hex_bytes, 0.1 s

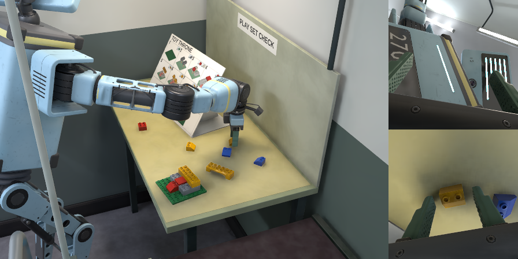R 154 964 1434, -1 100 0, 3 0 -100, 54. L -525 747 1593, 58 -57 -58, 12 -65 75, 110. Base. Camera 987, 0 54 84, 100 0 0

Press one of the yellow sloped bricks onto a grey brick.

800800800800800800DF3800800800800800800000800800800
